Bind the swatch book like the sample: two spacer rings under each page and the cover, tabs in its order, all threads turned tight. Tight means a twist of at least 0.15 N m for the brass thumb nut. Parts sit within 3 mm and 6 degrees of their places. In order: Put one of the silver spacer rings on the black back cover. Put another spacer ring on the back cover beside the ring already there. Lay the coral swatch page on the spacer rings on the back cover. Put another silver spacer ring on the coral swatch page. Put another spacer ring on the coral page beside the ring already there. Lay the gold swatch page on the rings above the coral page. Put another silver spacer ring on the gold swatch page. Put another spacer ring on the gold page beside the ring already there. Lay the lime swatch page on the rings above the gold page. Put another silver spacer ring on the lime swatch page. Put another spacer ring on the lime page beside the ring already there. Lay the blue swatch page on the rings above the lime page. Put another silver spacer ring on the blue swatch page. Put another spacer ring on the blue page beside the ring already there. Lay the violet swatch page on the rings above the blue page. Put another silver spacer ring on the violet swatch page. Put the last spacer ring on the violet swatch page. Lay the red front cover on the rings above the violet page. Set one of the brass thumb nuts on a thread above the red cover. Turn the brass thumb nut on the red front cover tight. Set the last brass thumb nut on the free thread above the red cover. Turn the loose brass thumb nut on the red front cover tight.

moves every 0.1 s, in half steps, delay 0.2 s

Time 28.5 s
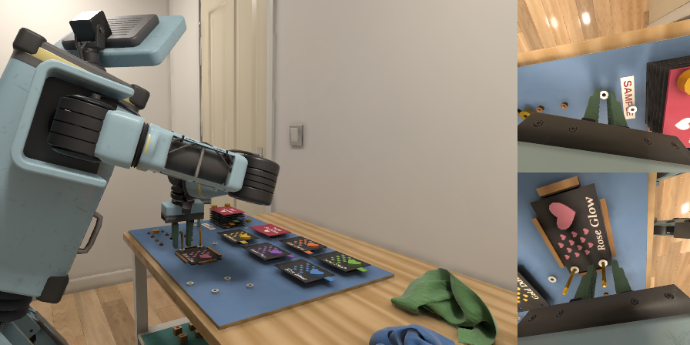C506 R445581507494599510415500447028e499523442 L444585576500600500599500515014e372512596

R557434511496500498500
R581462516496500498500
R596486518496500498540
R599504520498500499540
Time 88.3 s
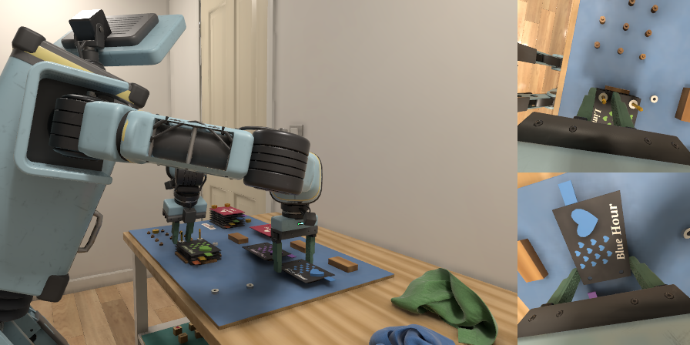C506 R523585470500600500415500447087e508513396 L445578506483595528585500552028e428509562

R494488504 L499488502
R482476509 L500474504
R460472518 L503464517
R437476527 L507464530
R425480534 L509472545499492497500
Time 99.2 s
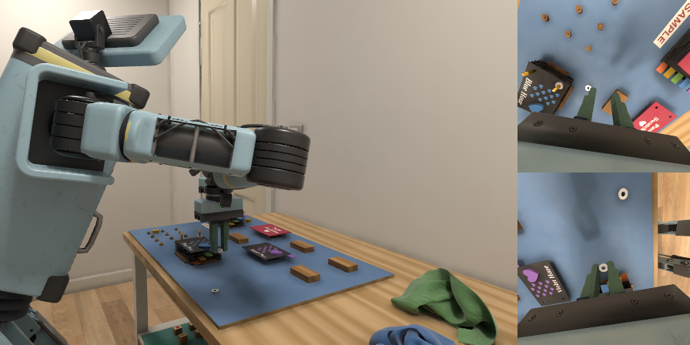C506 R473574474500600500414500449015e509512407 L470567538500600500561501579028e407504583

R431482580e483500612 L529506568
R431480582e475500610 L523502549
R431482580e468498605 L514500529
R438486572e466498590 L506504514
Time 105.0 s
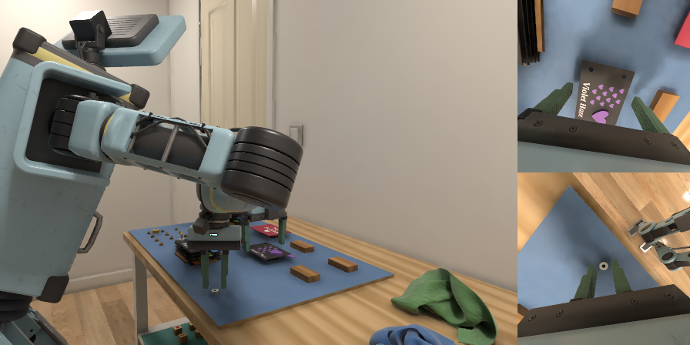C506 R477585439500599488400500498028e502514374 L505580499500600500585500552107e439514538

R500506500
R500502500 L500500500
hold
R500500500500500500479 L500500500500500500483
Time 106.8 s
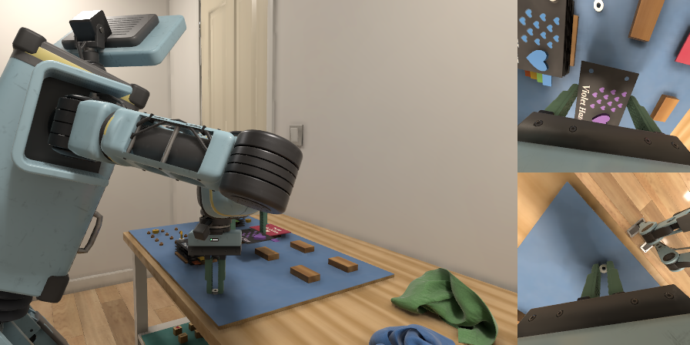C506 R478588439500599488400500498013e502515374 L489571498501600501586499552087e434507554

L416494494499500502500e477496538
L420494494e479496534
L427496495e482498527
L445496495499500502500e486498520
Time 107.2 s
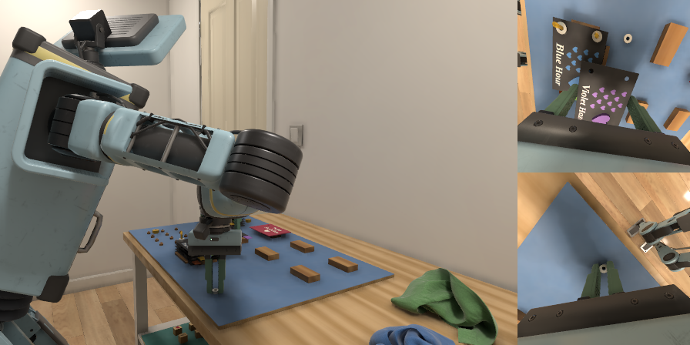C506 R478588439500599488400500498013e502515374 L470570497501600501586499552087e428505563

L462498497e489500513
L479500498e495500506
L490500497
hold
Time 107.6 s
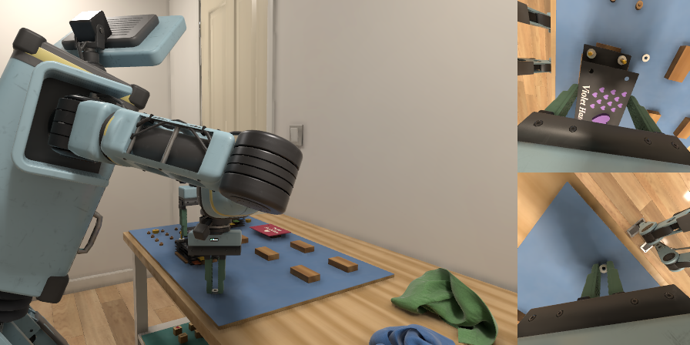C506 R478587439500599488400500498013e502514374 L459569496500600500586500552087e426505566

hold
L500500500
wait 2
L492502512
L488506521
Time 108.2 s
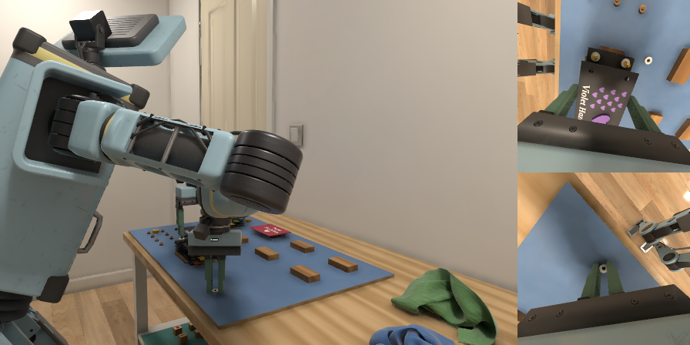C506 R478588439500599488400500498013e502514374 L458569496500600500586500552087e426505566

L488508521
L491508513
L495508506
L499508502
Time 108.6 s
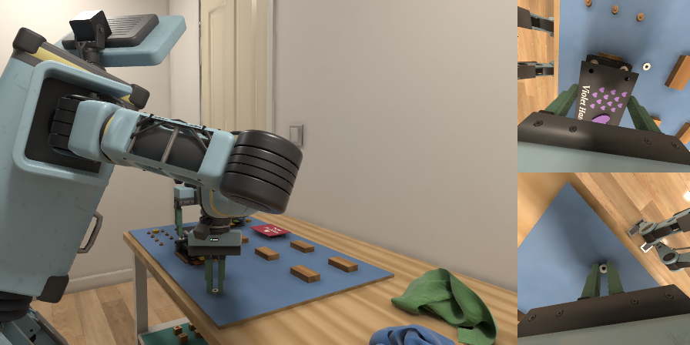C506 R478588439500599488400500498013e502514374 L456570500500600500586500552087e423506569

L500510500
L500512500
L500514500
L500514500
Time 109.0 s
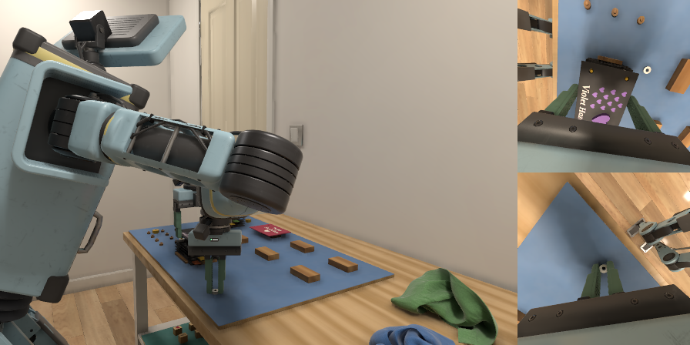C506 R478588439500599488400500498013e502514374 L456572500500600500586500552087e423507569

L500508500
hold
hold
L503502499
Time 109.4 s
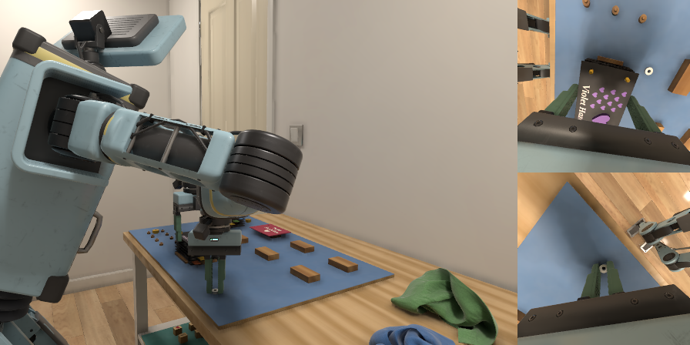C506 R477588439500599488400500498013e502514374 L456574500500600501585499552087e423508569

L504500497
L504500497
hold
L498500499
L496500500
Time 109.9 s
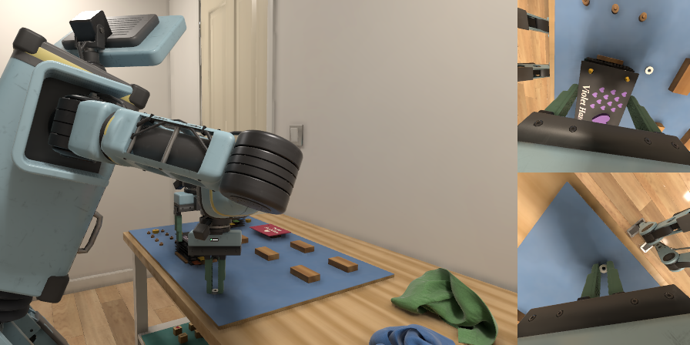C506 R478588439500599488400500498013e502514374 L456574500500600500586500552087e423508569

L495500502
L495500502
L497502501
L500504500
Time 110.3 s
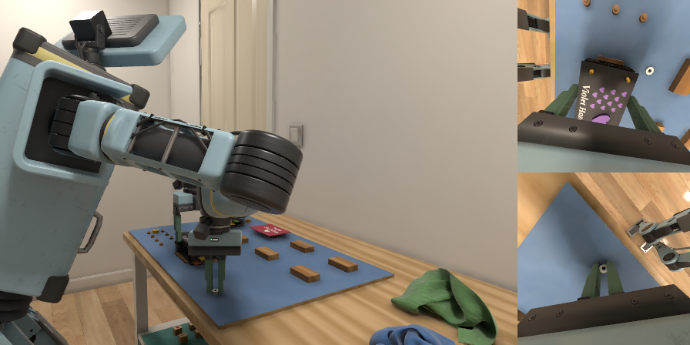C506 R478588439500599488400500498013e502514374 L456574500500600500586500552087e423508569

hold
L500502500
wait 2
L500508500
L500514500
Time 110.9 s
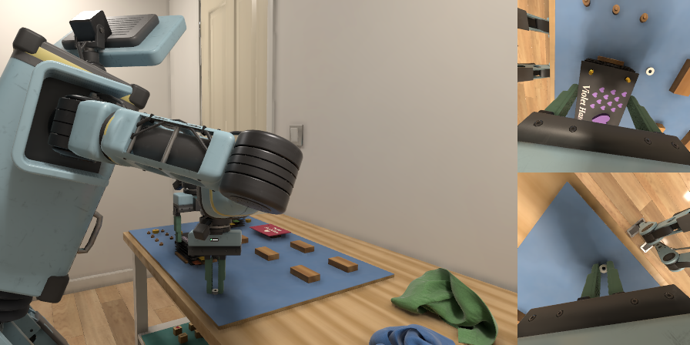C506 R478588439500599488400500498013e502514374 L456574500500600500586500552087e423508569

L500512500
L500508500500500500513
hold
hold
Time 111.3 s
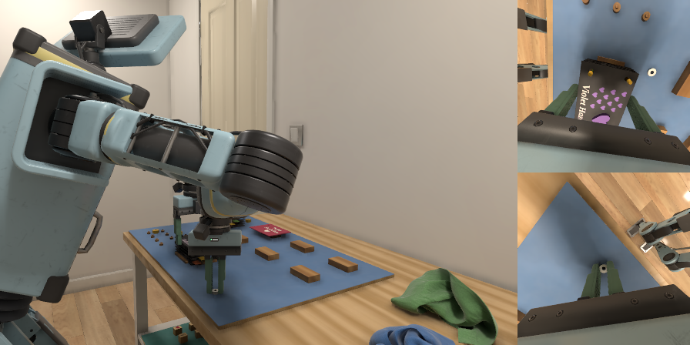C506 R478588439500599488400500498013e502514374 L456577500500600500586500552087e423510569

hold
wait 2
L502486501500508500500
L503470504500516500500
L506454510500522500500
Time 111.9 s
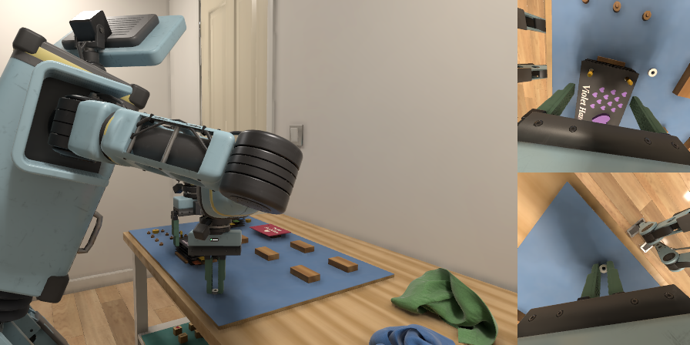C506 R478588439500599488400500498013e502514374 L456577500500600500586500551100e423509569

L512448521500528500500
L521456539500532500500e483464521
L529472554500534500460
L532490561500536500460
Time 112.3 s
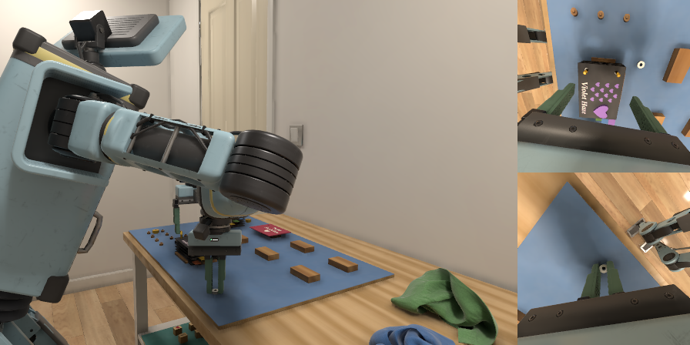C506 R478588439500599488400500498013e502514374 L458567504500600500594500534100e421502572

L532510562500536500460
L527532554500534500460
L522552542500534500460
L514560529500534500500
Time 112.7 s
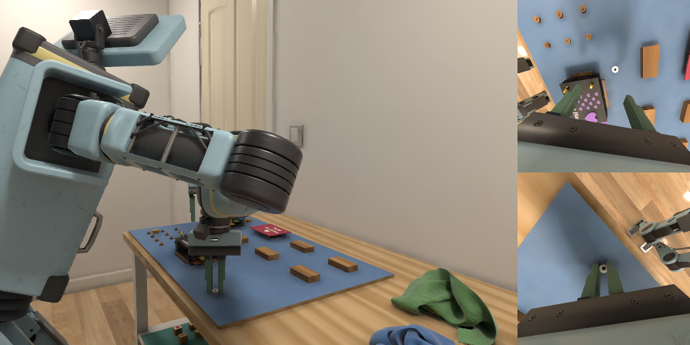C506 R478588439500599488400500498013e502514374 L465566517500600500600500508061e416503576

L505560516500532500500
L503548508501526498500
L502536501501518498500
L500520500500512500500
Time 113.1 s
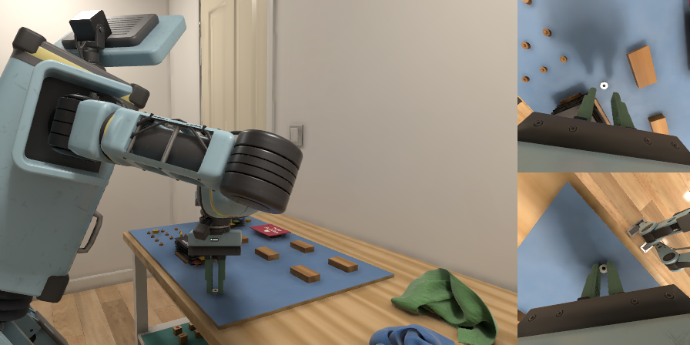C506 R478588439500599488400500498013e502514374 L467577522500600500599500486029e415508577

L500510500e504498497
hold
hold
hold
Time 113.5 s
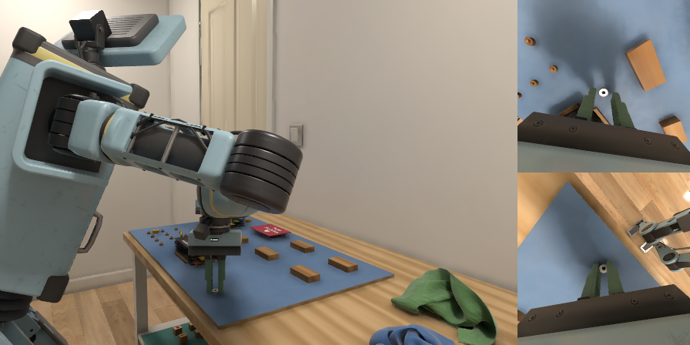C506 R478588439500599488400500498013e502514374 L468583522500600500597500476029e415510576

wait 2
L498510499
L498518499500500500493
L498514499
hold
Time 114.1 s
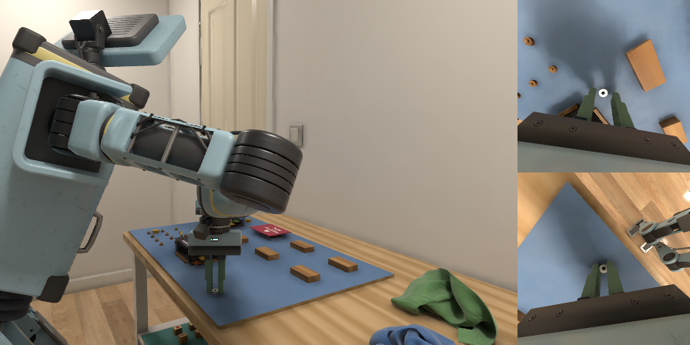C506 R478588439500599488400500498013e502514374 L468584522500600500597500476027e415511576

hold
L500500500500500500479
hold
hold
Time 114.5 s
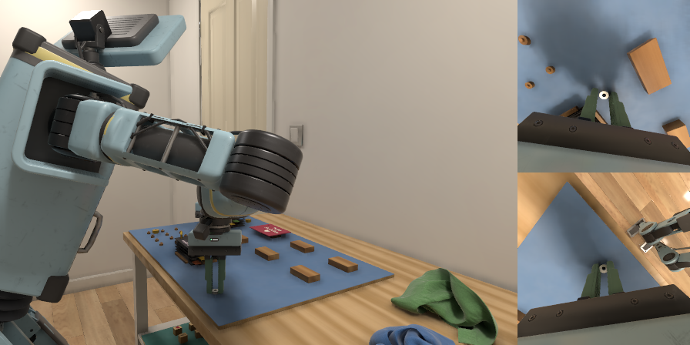C506 R478588439500599488400500498013e502514374 L467585522500600500597500476016e415511576

hold
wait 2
L501486498500494500500
L501470498500488500500
L499452497500482500500
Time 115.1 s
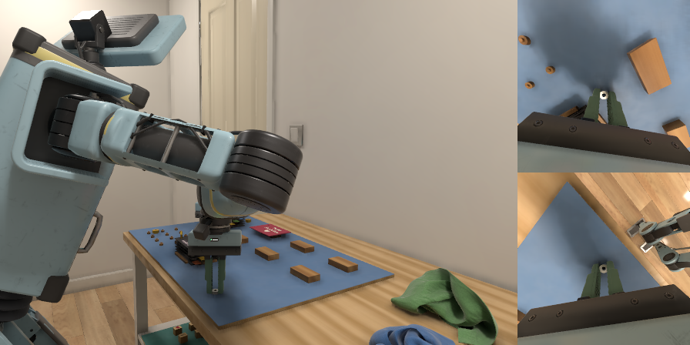C506 R478588439500599488400500498013e502514374 L467584522500600500598500478015e415511576

L495440493500478500500
L487434482500476500500
L479438474500474500500e505464498
L471456463500474500500
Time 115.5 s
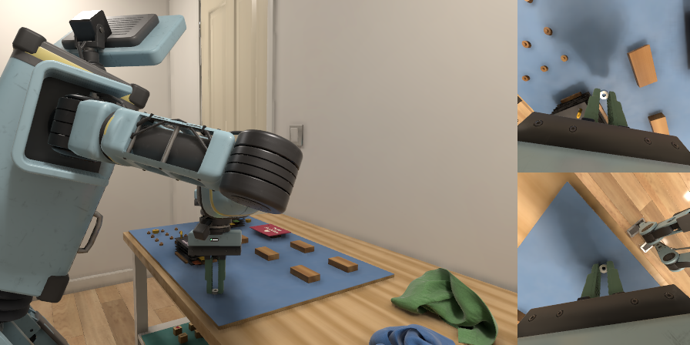C506 R478588439500599488400500498013e502514374 L466572520500600500600500494015e415505577

L466478456499476502500
L469496463499482502500
L478504471500486500500
L487506485500492500500
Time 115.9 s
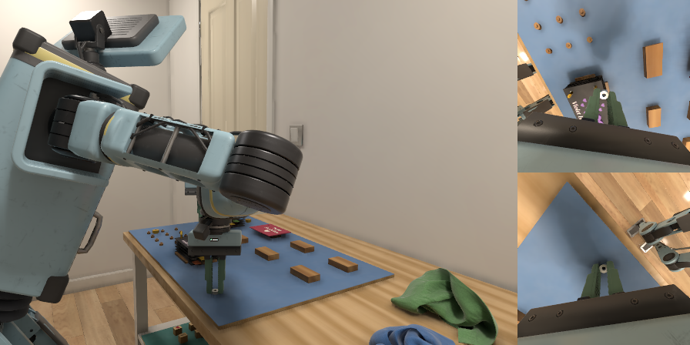C506 R478588439500599488400500498013e502514374 L459566512500600500599500511015e417502576

L493504492500496500500
hold
hold
hold
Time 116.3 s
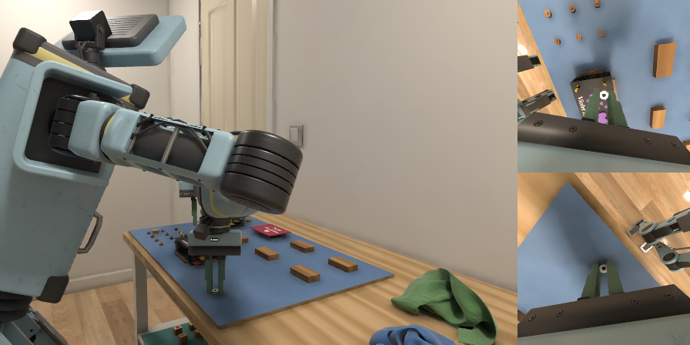C506 R478588439500599488400500498013e502514374 L457567510500600500599500516015e417503575

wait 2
L498510508
L496518516
L496516512
L500512504
L500512500
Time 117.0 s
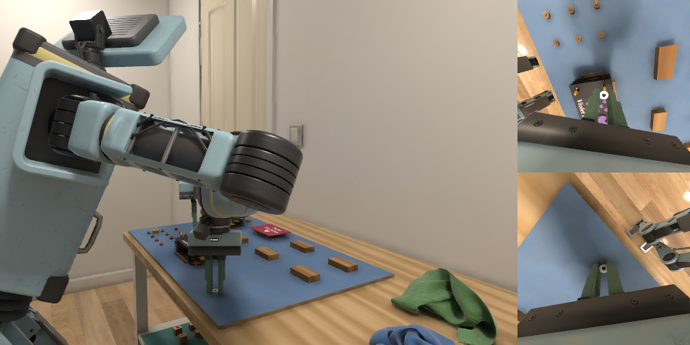C506 R478588439500599488400500498013e502515374 L457569512500600500599500516015e416504577

L500512500
L500516500
L500520500
L500516500
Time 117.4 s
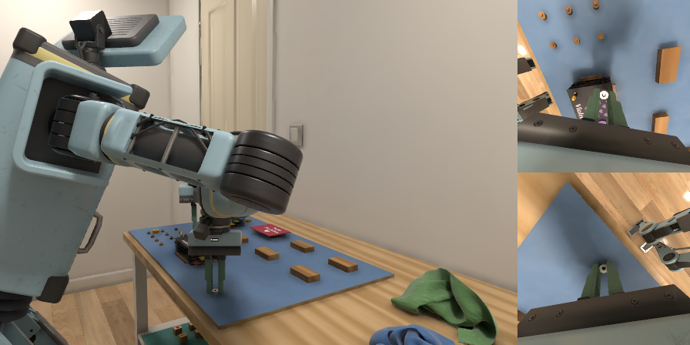C506 R478588439500599488400500498013e502514374 L457572512500600500599500516015e416506576

L500510500500500500513
L500506500
hold
hold
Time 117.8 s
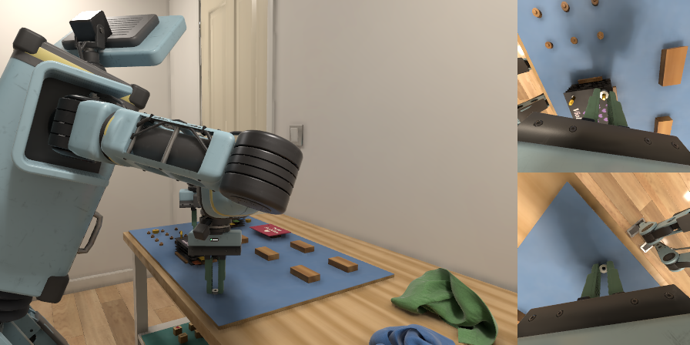C506 R478588439500599488400500498013e502514374 L457575512500600500599500516024e416508576

hold
hold
R499484502 L502484501500498500500
R496468509 L506468505500494500500e498476504
R488452525 L521454517500490500500e498466504
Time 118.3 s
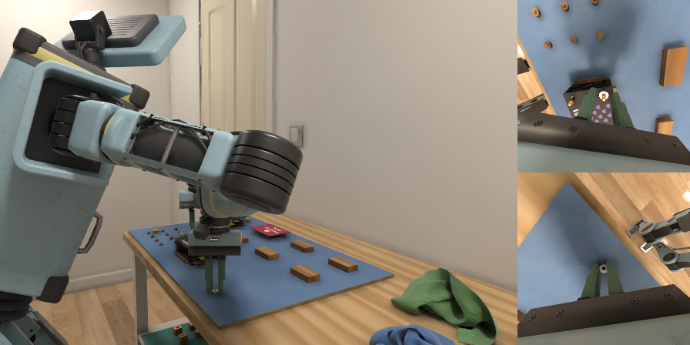C506 R477586439500599488400500498013e502514374 L457574512500600500599500516028e416507576

R478446545 L537450529500488500500
R468454569 L556464545500488500500
R462468586e530496615 L568484556500488500500
R459480591e521498624 L571504560500488500500
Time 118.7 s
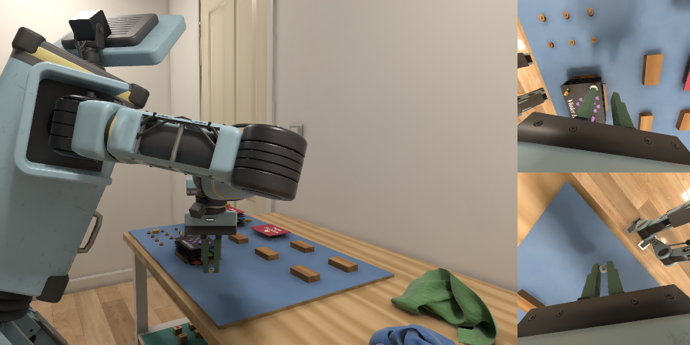C506 R473576449500599488400500498013e506512386 L465564518500600500597500524028e415501577

R457484592 L573512561501488498540
R456484594 L573518561501486498540
R456486594 L573520561503486499540e522508478
R457486592 L571520560503488499540e524508474
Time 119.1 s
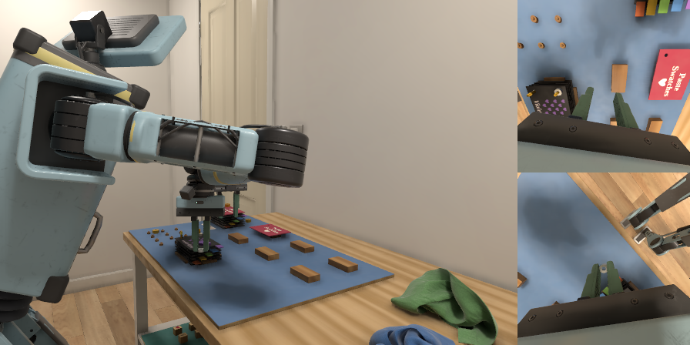C506 R463572469500599488400500498013e509512414 L481566531500600500594500534052e418503575

R457486592 L571518560501488498540e528512469
R456486594 L571520560500488500500e533516461
R457486592 L571520560501488498500e539518452
R461490583 L564526552503488499500e536520444
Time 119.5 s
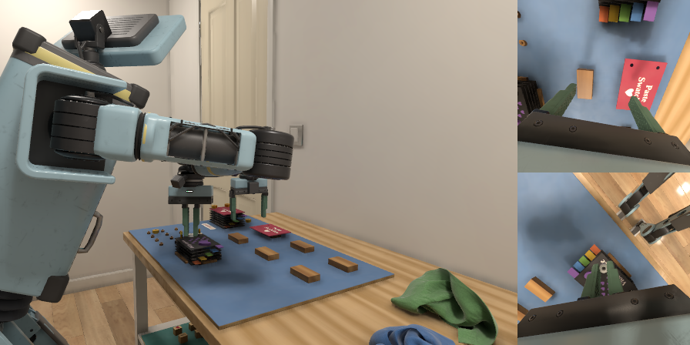C506 R454569490500599487400500498013e503512437 L497570544499600499591501542106e424505568

R466494573 L553532542503488499500
R476500553 L534534526503490499500
R485508535 L518532513501492498500
R491510518 L508522506
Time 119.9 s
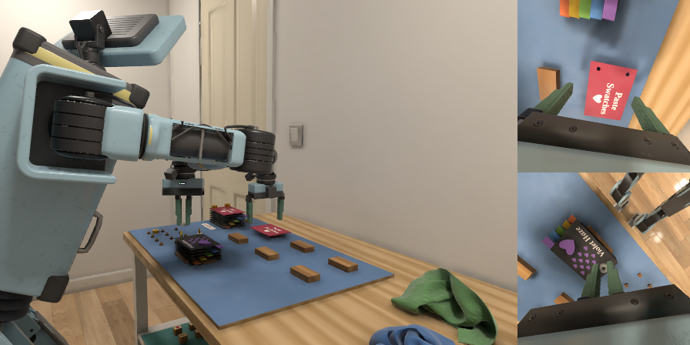C506 R446567506501599488400500498013e496512453 L508577553499600500586501550106e432510555

R496508507 L504510502
R500504500
R501502498
hold
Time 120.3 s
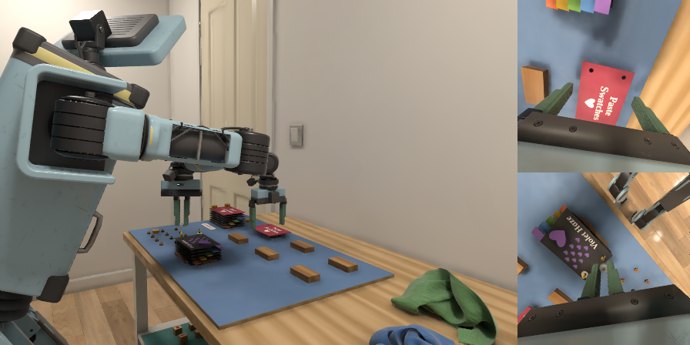C506 R445569508500599488400500498013e494513455 L509580553500600500586500552106e433512553

hold
hold
R500504491 L499514497
R501506485 L500524496500498500490
R502510487 L500518496
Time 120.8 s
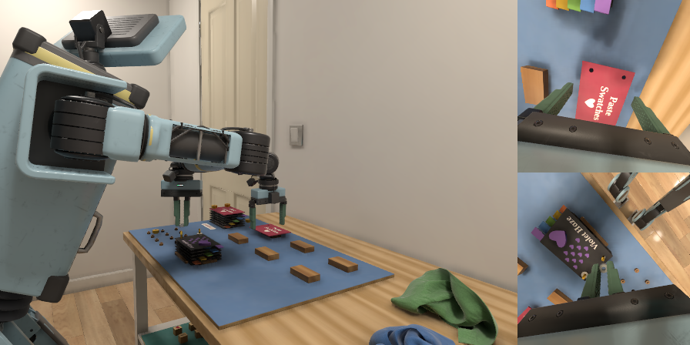C506 R445569508501599488400500498013e494513455 L509580553500600500586500552106e433512553

R500510491 L501506498500500500480
R500510496
R500512500
R500512500 L500502500
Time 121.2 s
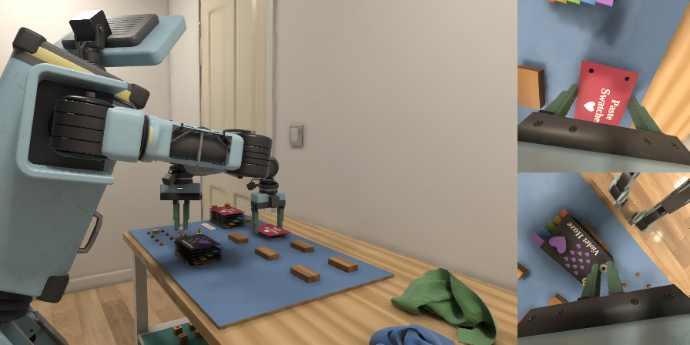C506 R445571505501599488400500498013e495514453 L509583553500600500585500552087e433514552

R500512500
R500518500 L500502500500500500490
R500520500
R500516500
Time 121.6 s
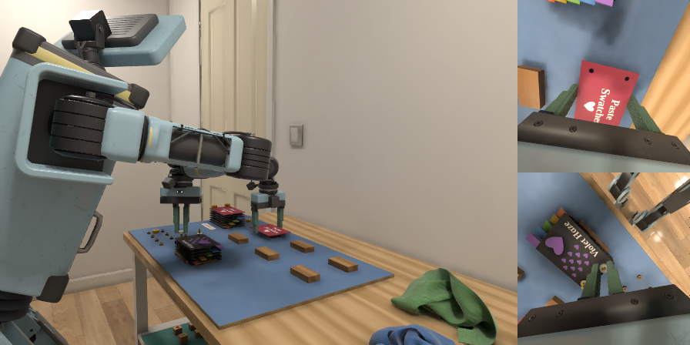C506 R445574505500599488400500498013e495516452 L509583553500600500585500552087e433514552

R500520500500500500515
hold
hold
hold
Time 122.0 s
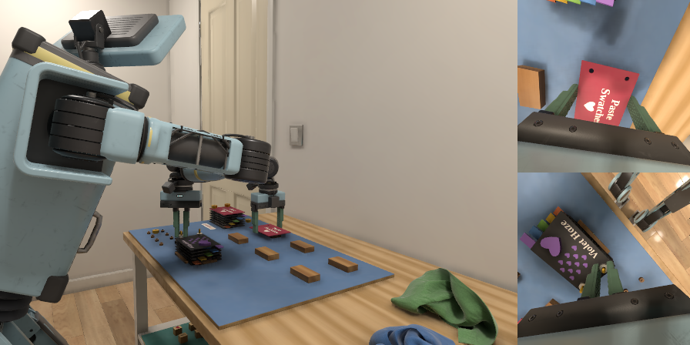C506 R445577505501599488400500498013e495517452 L509583553500600500585500552087e433514552

hold
hold
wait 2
R505488494 L494490495
R513474482502500501500 L486478484
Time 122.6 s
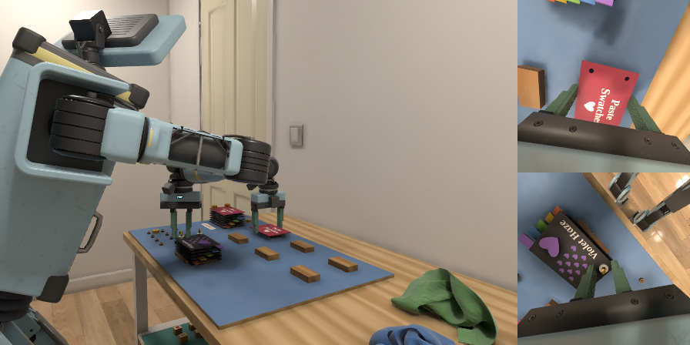C506 R445577505501599488400500498028e495517452 L509583553500600500585500552087e433514552

R528468462504500500500e530476457 L472470466
R540468442504500500500e539474435 L457472447e469474554
R549470428504500500500e543478414 L443476434e468474551
R555472420504500500500e541480400 L436478426e472480542
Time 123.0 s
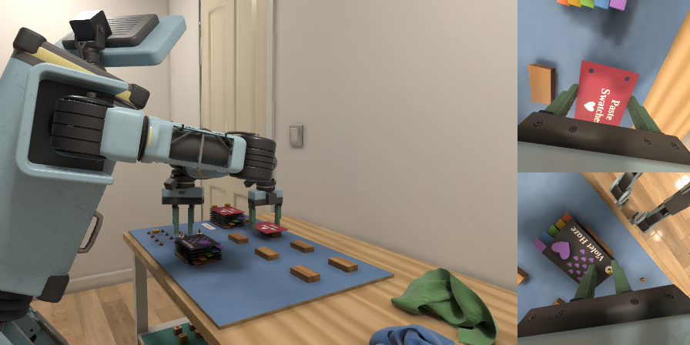C506 R450572499501600490400500498028e501513443 L505578547500600500585499552087e428510562

R559472417504500500500e536480391 L435478423e478484531
R559472417504500500500e528478385 L435476423497498501500e482484522
R556472418504500500500 L434478425e488486516
R556472418504500500500 L434476425e493486510
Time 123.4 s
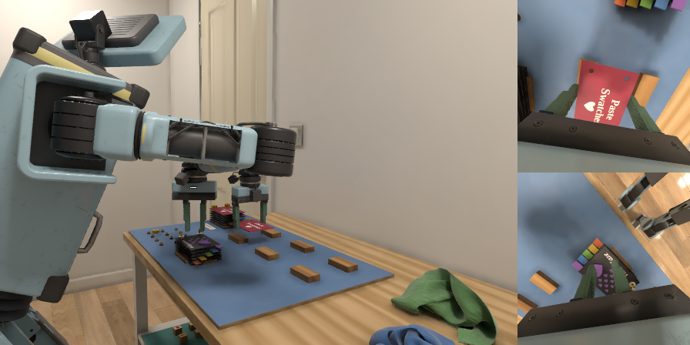C506 R462565482500600495400500498028e509508419 L491573532501600501585499552087e423506569

R551476425504500500500 L433478422e498488504
R544478439504500500500 L435476423e504486497
R530486457 L434478425e505488494
R518492473500500500500 L436478426e511490487
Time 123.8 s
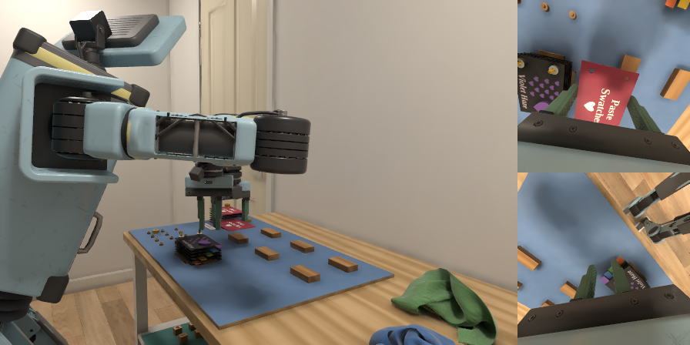C506 R474559465500600499400500498028e509505394 L476568516501600500585499553087e422503570

R510496489 L442486431e515494483
R504500497 L449500441e515502483
L466512461e511508487
L481522480e506514492
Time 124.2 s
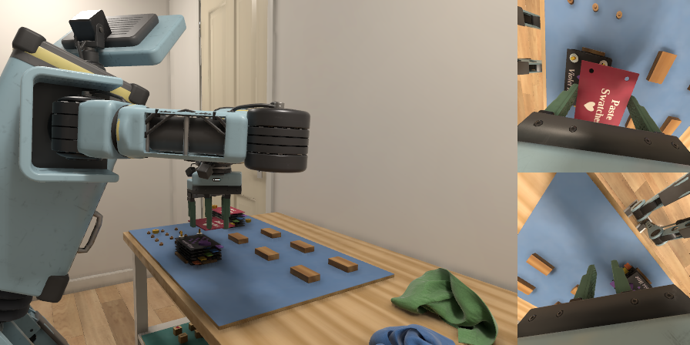C506 R477558460500600500400500498028e508504389 L462565501500600501585499553087e425502567

L493520492e502512496
L499512497
hold
hold
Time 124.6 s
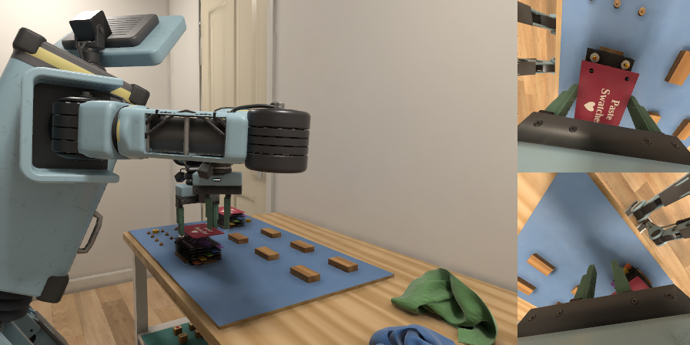C506 R477558460500600500400500498028e508503389 L458569496500600501585500553087e426504566

hold
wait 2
L493502510
L486506520
L488508519500498500500
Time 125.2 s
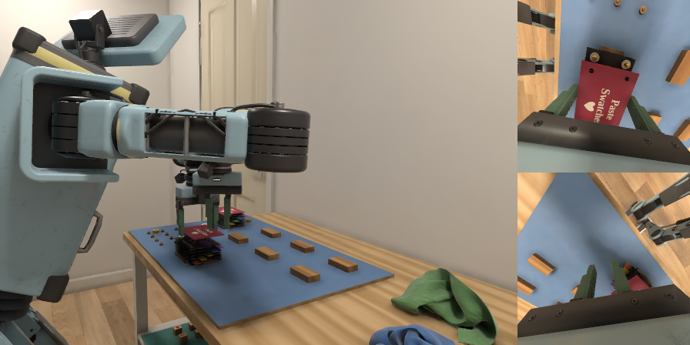C506 R477558460500600500400500498028e508504389 L458569497500600501585500553087e425504566

L492508512
L497508505
L499508502
L500508500
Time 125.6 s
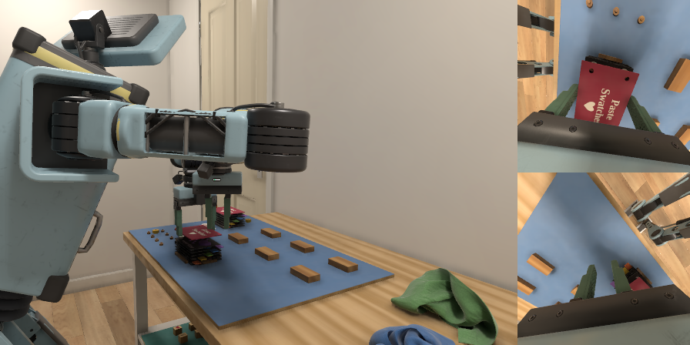C506 R477558460500600500400500498028e508504389 L456570500500600501584500554087e423505569

L500510500
L500514500
L500514500
L500510500
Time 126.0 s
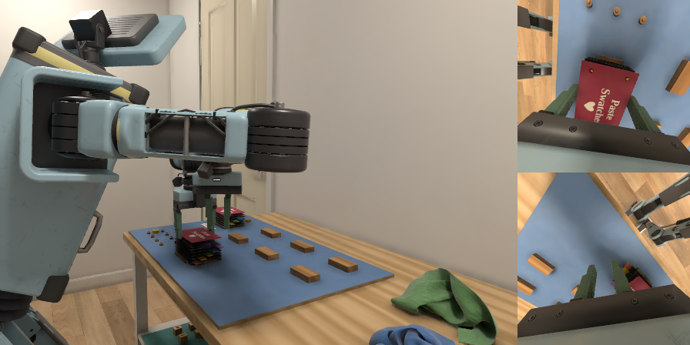C506 R477558460500600500400500498028e508504389 L456573500500600501584500554087e423506569

hold
hold
hold
L500500500
